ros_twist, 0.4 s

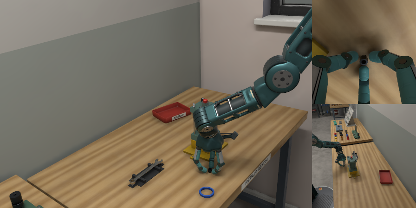R 338 277 16, 0 0 -100, -77 64 0, 22, tips 0 -20 152, 16 9 152, -17 10 152. Base. Camera -562 748 729, 87 -28 -41, -33 -94 -7

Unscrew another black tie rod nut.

twist: {linear: {x: 0.000, y: 0.000, z: 0.022}, angular: {x: 0.00, y: 0.00, z: 0.00}}
gripper: {position: 0.032}
thumb: {thumb_x: 0.000, thumb_y: 0.000, thumb_z: 0.000}
index: {index_x: 0.000, index_y: 0.000, index_z: 0.000}
middle: {middle_x: 0.002, middle_y: 0.001, middle_z: 0.003}
cmd_vel: {linear: {x: 0.000, y: 0.000}, angular: {z: 0.000}}
